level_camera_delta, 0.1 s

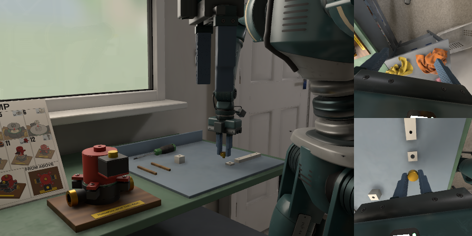R 165 330 1198, -1 100 0, 77 1 -64, 25. L 47 28 467, 0 100 0, 13 0 -99, 110. Base. Camera 393, 0 17 99, 100 0 0

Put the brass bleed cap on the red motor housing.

R464480470500474500495 L500500500 B500500500
